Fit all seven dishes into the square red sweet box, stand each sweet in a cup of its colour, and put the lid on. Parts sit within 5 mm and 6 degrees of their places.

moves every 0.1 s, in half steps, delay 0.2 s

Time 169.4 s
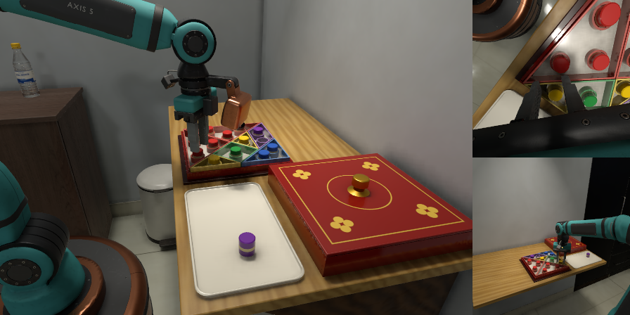C528 R480577403500600501539500592033

R543498384
R543498384
R541498383
R541500383
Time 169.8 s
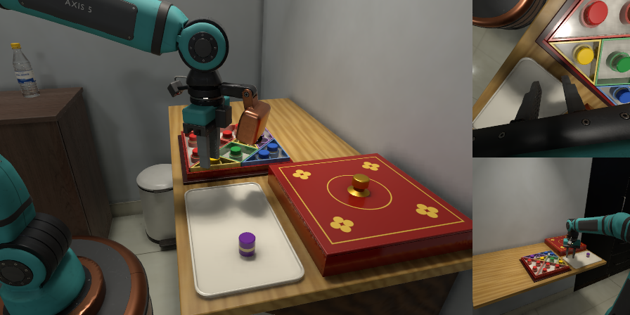C528 R487577383500600501539499592033

R541500383
R543498384
R541498386
R542500388
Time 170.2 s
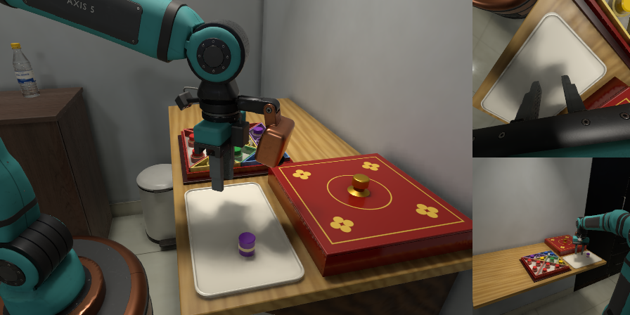C528 R495577362500600501539499592033

R537504395
R530508416
R519514443
R510508471
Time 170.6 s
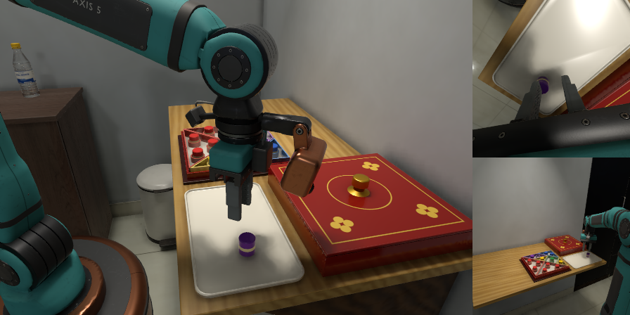C528 R501577345500600501539499592033

R503504488
hold
hold
hold
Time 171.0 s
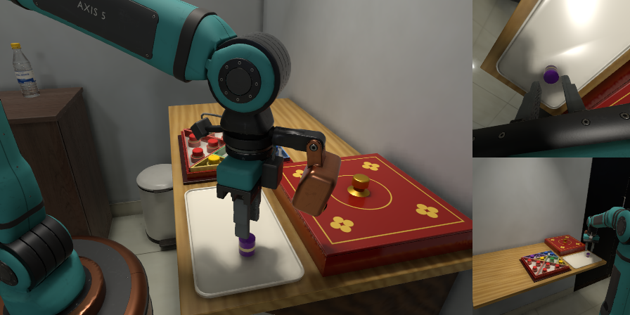C528 R504579339500600500539500592033

hold
hold
R498498503
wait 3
R497514501
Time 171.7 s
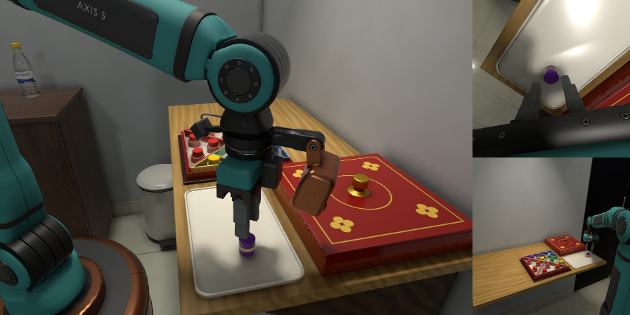C528 R503579339500600500539500592033

R497528501
R497536501
R499530502
hold
R497506501
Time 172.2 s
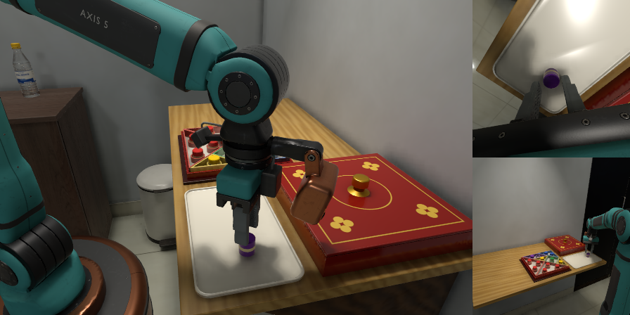C528 R503583339500600500539500592033

hold
R499498502500500500490
R499498502
hold
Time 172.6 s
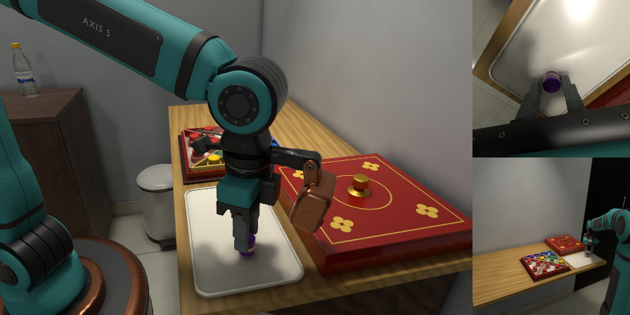C528 R503586339500600500539500592033

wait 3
R498478503
R499456509
R501430530
R505422557
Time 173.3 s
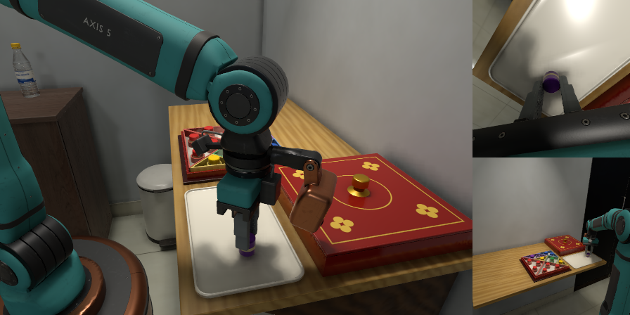C528 R503584340500600500539500592026

R511436587
R514462608
R516482619
R515494624
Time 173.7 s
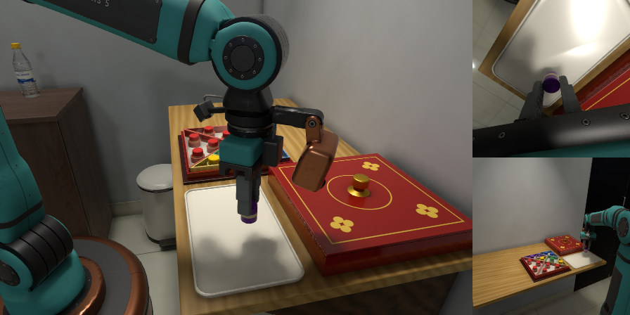C528 R505572350500600500539500592026

R515498624
R514500625
R514498625
R514498625
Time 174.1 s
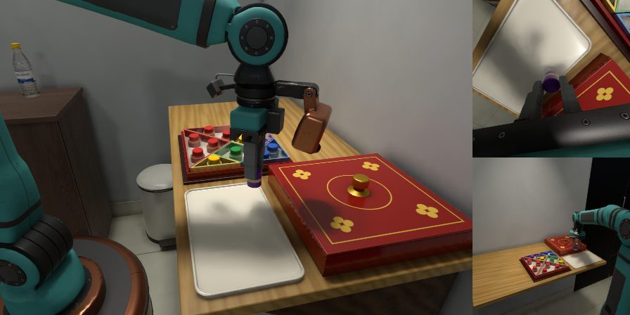C528 R508571372500600499539501592026

R515498624
R515500624
R517500625
R517500625
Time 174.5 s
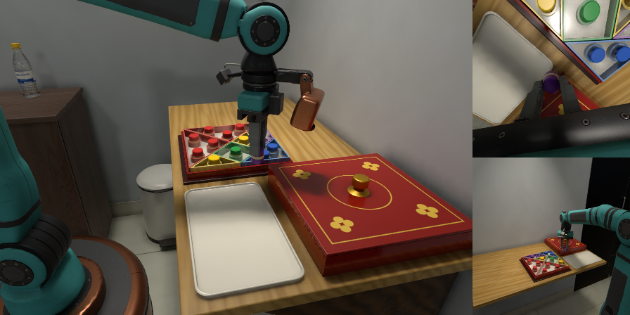C528 R511571394500600499539501592026

R517500625
R515500624
R515504621
R514508611
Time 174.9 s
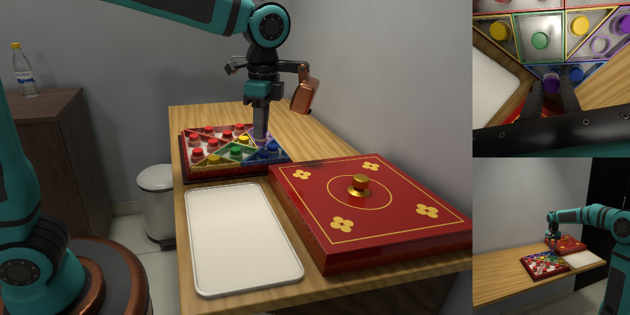C528 R514571417500600499539501592026

R510518584
R506522555
R504518527
R500508510
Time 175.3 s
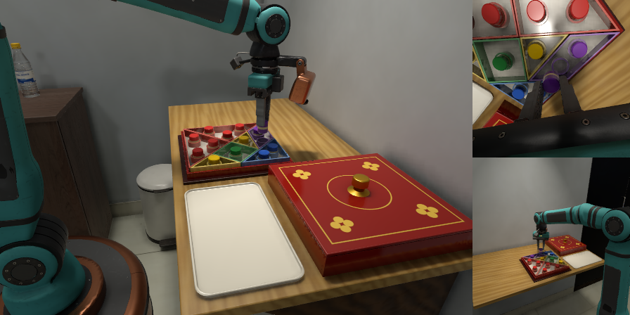C528 R517574435499600500539501592026

hold
hold
hold
hold
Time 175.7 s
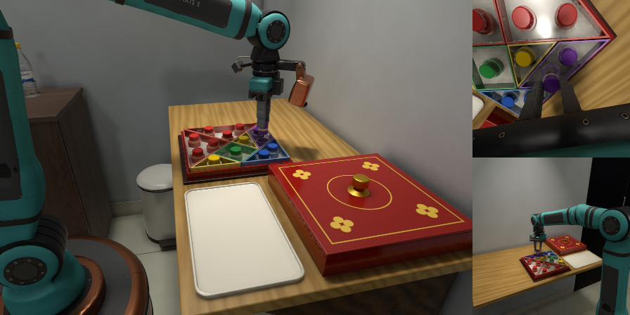C528 R517575437500600500539500592026

hold
R499498497
R499496494
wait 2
R498498499
hold
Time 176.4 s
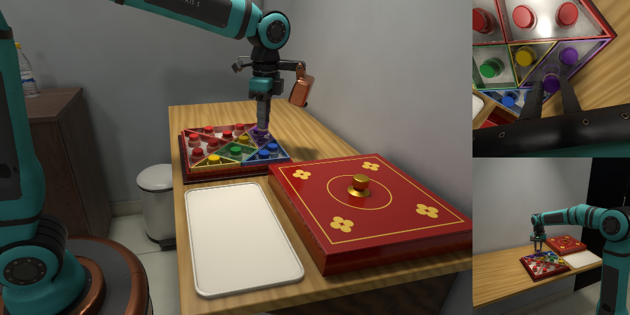C528 R517575437500600500539500592026

hold
R498512499
R497524501
R497532501
R498530499
R498526499
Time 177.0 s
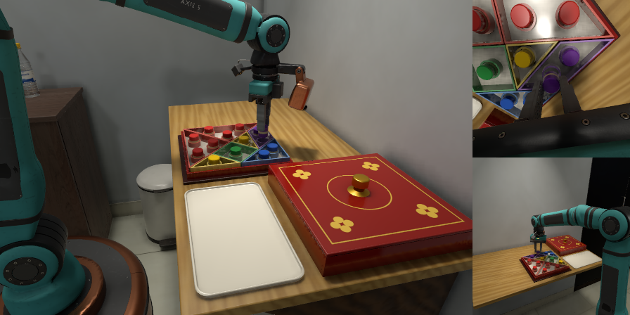C528 R517579437499600500539500592026

R498522499
hold
R498504499500500500510
R498500499500500500507
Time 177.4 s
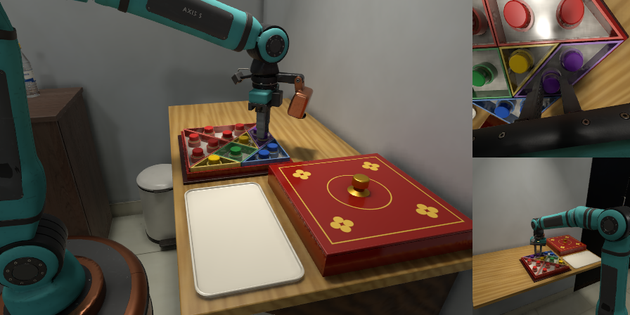C528 R517584437499600500539500592026

hold
hold
hold
hold
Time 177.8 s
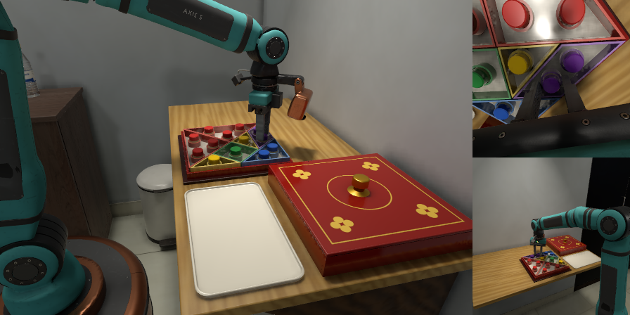C528 R517584437499600500539500592033

R499474497
R503450492
R511424476501502498500
R524414454500506500500
R541428426500510500500
R552452405500512500513
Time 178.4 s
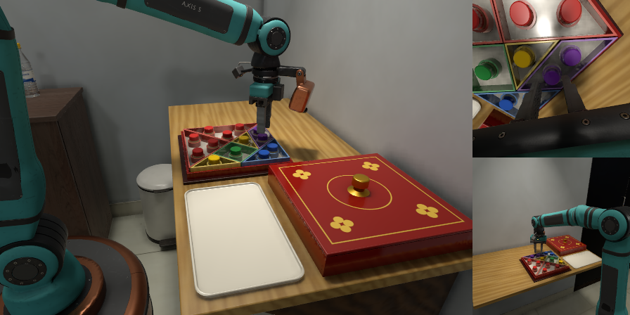C528 R519575435500600500539500592033

R560478391498514499500
R563490386498514499500
R563496386498514499500
R563498386500514500500
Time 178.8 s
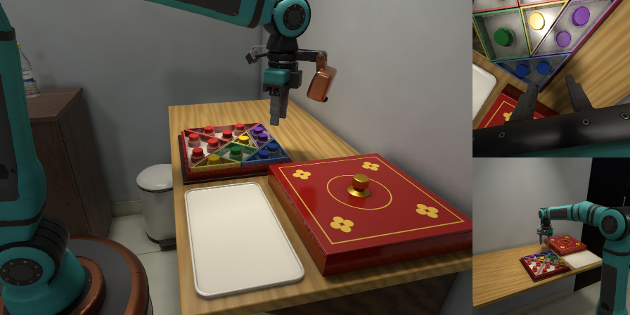C528 R528567418500600500546500589046

R563498386500514500500
R564500384498514499500
R563498386498514499500
R563500386498514499500
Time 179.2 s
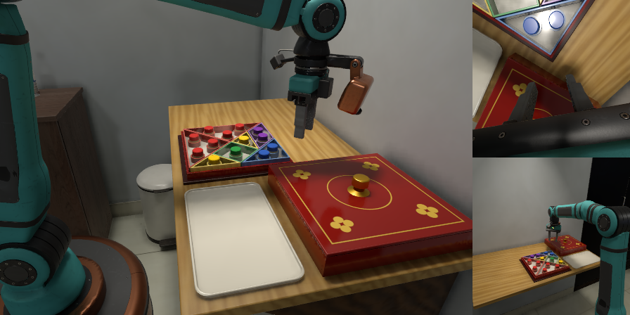C528 R538567400499600501553500585046

R561500389498512499500
R559502395498512499500
R546504415498510499500
R533508440500508500500
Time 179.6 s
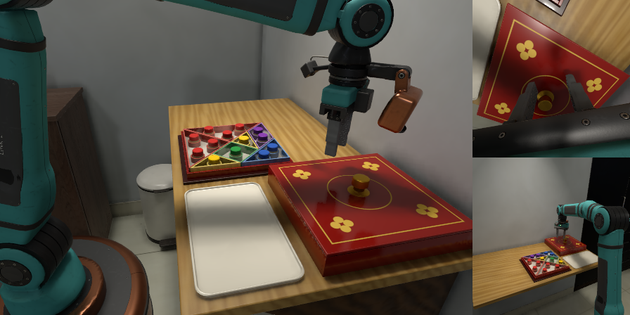C528 R551567377500600501561500579046

R517504468
hold
R498498499498500499500
hold
